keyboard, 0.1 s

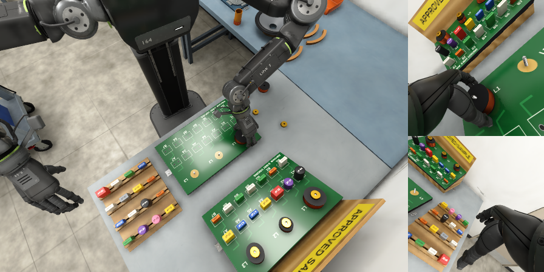R -339 458 45, 0 100 0, 60 0 -80, 81, tips 13 -10 103, 18 89 104, 3 90 105, -11 90 102, -24 88 86. L 138 679 252, 0 100 0, -60 0 80, 71, tips 12 3 104, 20 -81 105, 5 -81 105, -9 -34 53, -19 -33 47. Base. Camera 702, -2 94 35, 100 2 0

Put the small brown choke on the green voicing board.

L> r1 ring 0 0 1 little 0 0 1
